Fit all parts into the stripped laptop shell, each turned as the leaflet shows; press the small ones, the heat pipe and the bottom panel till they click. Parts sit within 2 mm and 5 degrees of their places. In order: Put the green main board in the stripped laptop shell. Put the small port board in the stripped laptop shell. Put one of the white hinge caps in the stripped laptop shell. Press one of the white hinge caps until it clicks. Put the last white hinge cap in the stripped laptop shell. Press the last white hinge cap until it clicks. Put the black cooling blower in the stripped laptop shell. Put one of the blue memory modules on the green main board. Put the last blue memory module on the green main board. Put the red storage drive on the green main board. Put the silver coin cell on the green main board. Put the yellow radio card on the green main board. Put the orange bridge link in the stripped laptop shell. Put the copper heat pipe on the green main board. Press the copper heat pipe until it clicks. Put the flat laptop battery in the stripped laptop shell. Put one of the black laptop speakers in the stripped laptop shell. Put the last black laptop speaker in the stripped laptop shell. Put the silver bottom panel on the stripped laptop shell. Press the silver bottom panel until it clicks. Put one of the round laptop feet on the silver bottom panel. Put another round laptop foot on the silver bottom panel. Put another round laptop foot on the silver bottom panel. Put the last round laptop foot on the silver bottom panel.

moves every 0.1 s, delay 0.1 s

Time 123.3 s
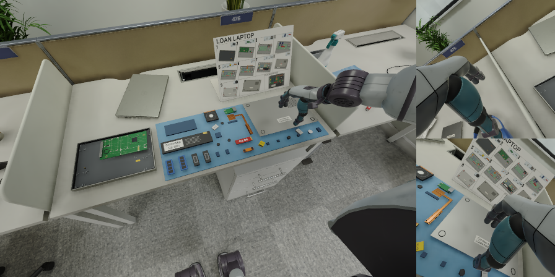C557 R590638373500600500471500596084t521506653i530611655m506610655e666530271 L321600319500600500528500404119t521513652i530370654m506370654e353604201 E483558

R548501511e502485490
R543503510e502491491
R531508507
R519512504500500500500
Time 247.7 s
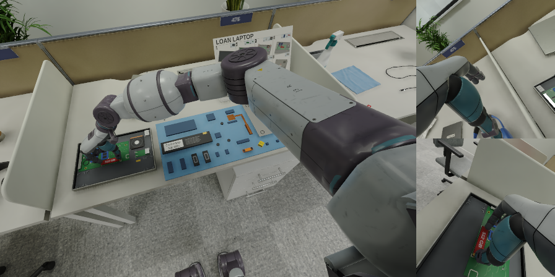C557 R392660329503600492403501475035t522519653i522594655m509556579e522571345 L321601319500600500528500404119t521513652i530370654m506370654e353605201 E483558

hold
hold
hold
hold
R500502500
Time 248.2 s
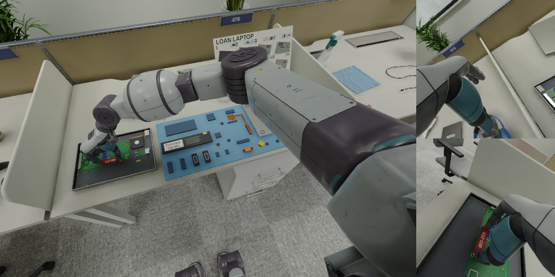C557 R392660329503600492403501475035t522519653i522594655m509556579e522571345 L321601319500600500528500404119t521513652i530370654m506370654e353605201 E483558

R500504500
R500507500
R501508500
R501509500
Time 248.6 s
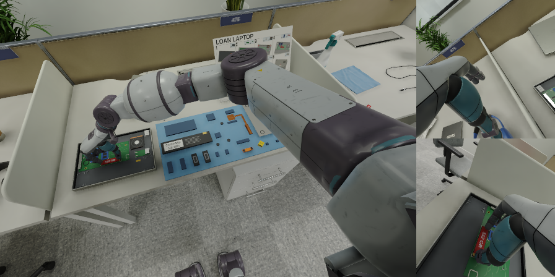C557 R391660330503600492403501475036t521519653i522594654m509556579e522572345 L321601319500600500528500404119t521513652i530370654m506370654e353605201 E483558

R501510500
hold
R501510500
hold
hold
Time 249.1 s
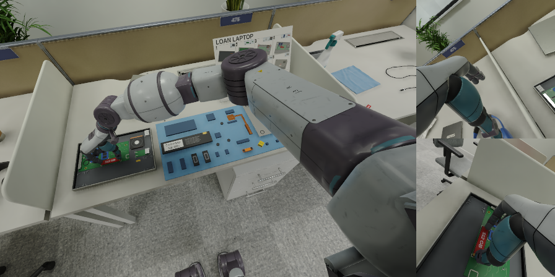C557 R391661330503600492403501475036t521518653i522593654m509556579e522572345 L321601319500600500528500404119t521513652i530370654m506370654e353605201 E483558

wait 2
R500501501t501514499i501489499
R501501500t500510499i500494499m500499504
Rt500503500i500501500m500500507
R501500500t500500499i500504500m500498510
R501494500t500499500m500499509
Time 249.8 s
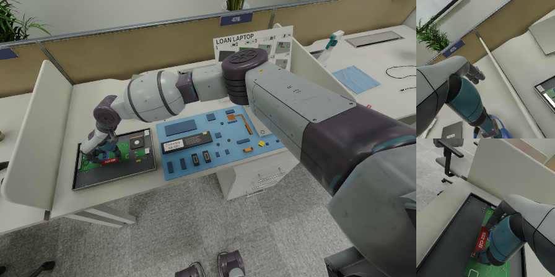C557 R392660329503600492403501475035t521519653i522595654m509555585e523572345 L321601319500600500528500404119t521513652i530370654m506370654e353605201 E483558

R504487501i500504500m500500507
R514487504t500499500i500501500m500501503
R524492505e523491508
R519497503
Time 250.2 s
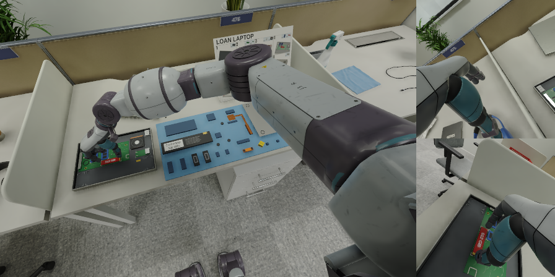C557 R396656330504600493403502475038t521518653i522598654m509554593e529569347 L321601319500600500528500404119t521513652i530370654m506370654e354605201 E483558

hold
R500501499
hold
hold
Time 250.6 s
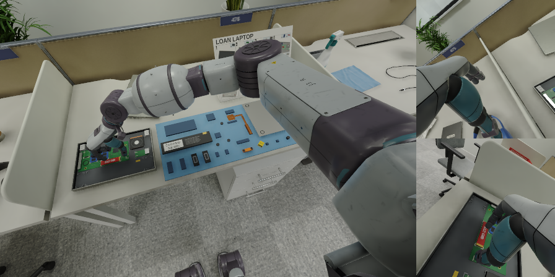C557 R399656330503600492403501475038t521518653i522598654m509554593e530568348 L321601319500600500528500404119t521513652i530370654m506370654e353605201 E483558

hold
Rt500499500i500501500
Rt500493501i499509501
Rt500481501i499521501
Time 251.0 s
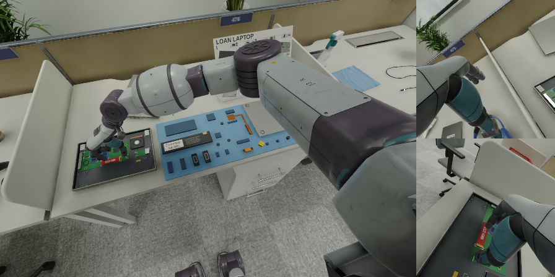C557 R399656330503600492403501475039t521518653i522599655m509554593e530568348 L321601319500600500528500404119t521513652i530370654m506370654e353605201 E483558

Rt500477500i500523499
Rt500477498i501520497
Rt500485498
hold
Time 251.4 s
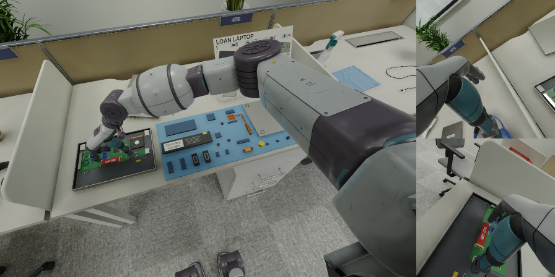C557 R399656330504600492403501475080t521490653i521626654m509554593e530568348 L321601319500600500528500404119t521513652i530370654m506370654e353605201 E483558

hold
Ri500501500
hold
hold
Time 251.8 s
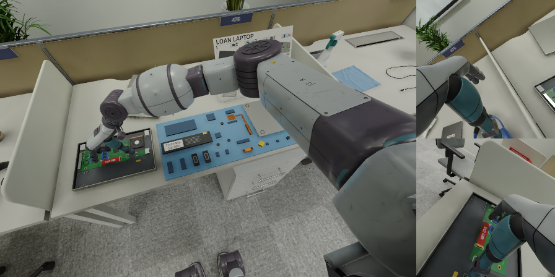C557 R399656330504600492403501475086t521486651i521630653m509554593e530568348 L321601319500600500528500404119t521513652i530370654m506370654e353605201 E483558

R515500503500502500500t500505502i500498501
R531500506500505500500t500509502i500496502
R545500508499507500500t500511502i500493502e545491508
R552500508499508500500t500511500i500491501e551490507
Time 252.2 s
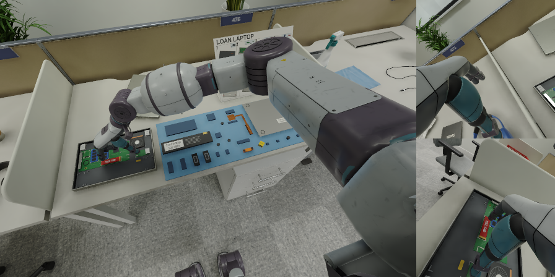C557 R410656332503600492402501481075t521494653i522624654m509554593e541566350 L321601319500600500528500404119t521513652i530370654m506370654e354605201 E483558

R555499510499509501500i500491500e557491504
R556500510499509500500i500493499e558493501
R556500510499508500500e558493497
R556501509499508500500t500501498i500495499e557495494
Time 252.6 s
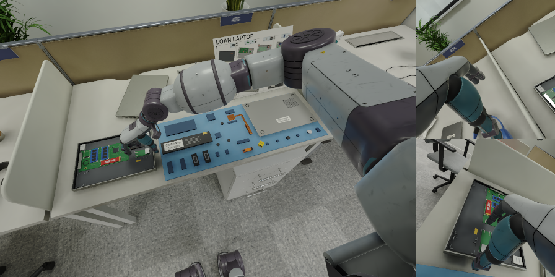C557 R433655336501600491400500493061t521502654i522612655m509554593e566563350 L321601319500600500528500404119t521513652i530370654m506370654e353605201 E483558

R556500509500509500500t500505500i500493500e558495491
R556501509500509500500t500509500i500491495e557495488
R556500510499509500500t501509499i501490490e556494484
R556500510499509500500t501510492i502490485e555494481
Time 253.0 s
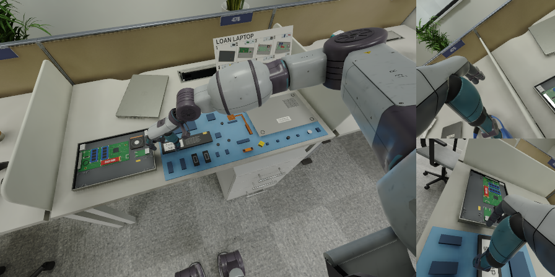C557 R457655340498600491400499507046t522510653i522600650m509554593e590561345 L321601319500600500528500404119t521513652i530370654m506370654e353605201 E483558

R556500509499509500500t502511484i502491485e554494479
R556501509500508500500t502510482i502491491e552493476
R556500510500508500500t501506488i501491497e551491474
R556499510499509500500t500507495i501490500e548490472
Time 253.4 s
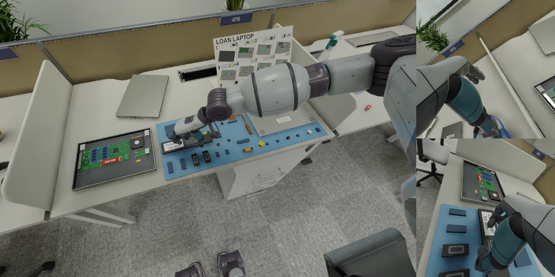C557 R481655345496600491402498519027t524524635i525588635m509554593e613558335 L321601319500600500528501404119t521513652i530370654m506370654e353605201 E483558

R556501509499509500500t500508499i501495500e546491470
R555499510500509500500t500509500i501495500e544489468
R556501509500508500500i500496500e541488467
R556501509499509500500t500507500
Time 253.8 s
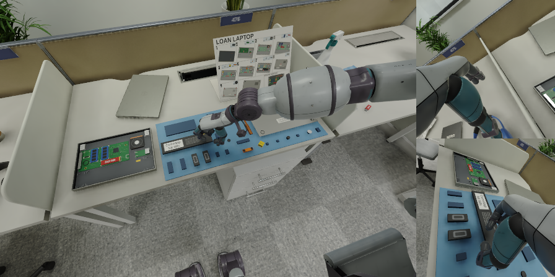C557 R505655348494599491405497532014t524533634i526580636m509554593e633553321 L321601319500600500528500404119t521513652i530370654m506370654e353605201 E483558

R556500510499509500500t500499499i500497499
R556500509500509500500t501506497i502490496m500500497
R556500510500508500500t500499500i500500499m500500501
R556500510500508500500t500502501i500503501m500500501
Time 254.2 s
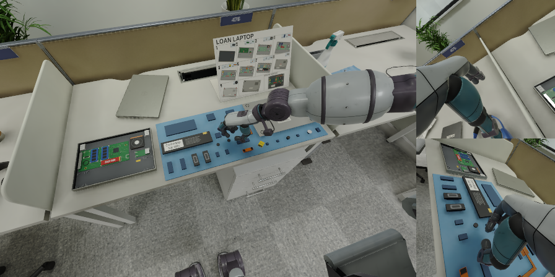C557 R528655352492599492410497544006t524538632i527573633m509554591e648548305 L321601319500600500528500404119t521513652i530370654m506370654e353605201 E483558

R556500510500509500500t500501501i499505502e525486465
R556500509500509500500e522486466
R555500510500509500500
R556500510499509500500
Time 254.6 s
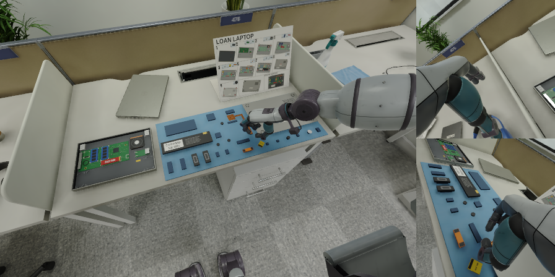C557 R552655356491599493417496555007t524538633i526578635m509554593e658543289 L321601319500600500528500404119t521513652i530370654m506370654e353605201 E483558

R556500509499509500500
R556500509500509500500
R556500509500509500500
R556500510500509500500
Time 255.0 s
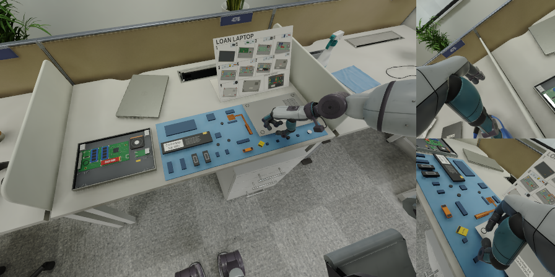C557 R576655360489599494425496566007t524538633i526578635m509554593e664539276 L321601319500600500528500404119t521513652i530370654m506370654e353605201 E483558

R556500510501509500500
R556501510501509500500
R556502510500508500500
R556503510500508501500
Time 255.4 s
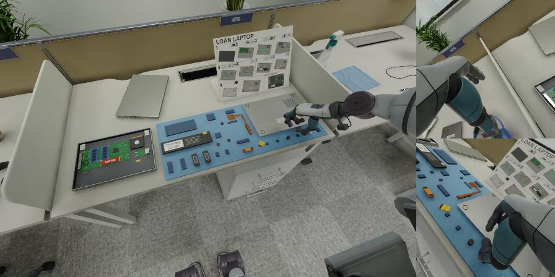C557 R600655364488599496434495575007t524538633i526578635m509554593e667536267 L321601319500600500528500404119t521513652i530370654m506370654e353605201 E483558

R552505509500508501500e504500486 Le500499500
R547507508500508500500
R534512506500506499500
R521516502500504499500
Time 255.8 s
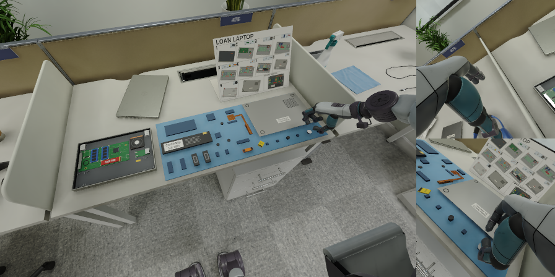C557 R619658367487599497442494582007t524538633i526578635m509554593e668537264 L321601319500600500528500404119t521513652i530370654m506370654e353605201 E483558

R509511502
hold
hold
hold
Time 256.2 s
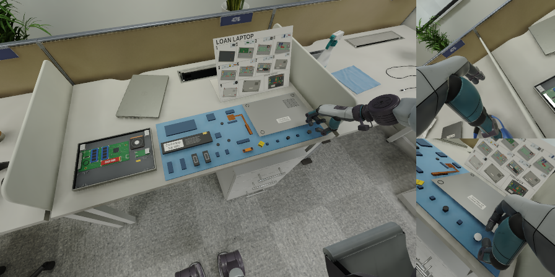C557 R621661368487599498444495582007t524538633i526578635m509554593e668538265 L321601319500600500528500404119t521513652i530370654m506370654e353605201 E483558

hold
hold
R498501499
R496502498
R495502497
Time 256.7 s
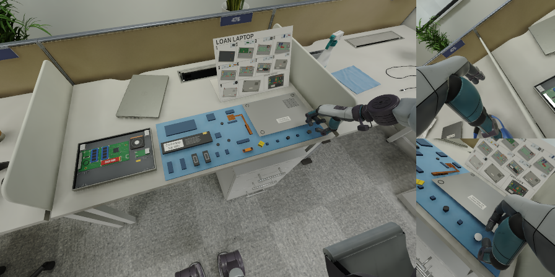C557 R621661367487599498444495582007t524538633i526578635m509554593e667538265 L321601319500600500528500404119t521513652i530370654m506370654e353605201 E483558

R496502497
R496503498
R497504498
R497504499
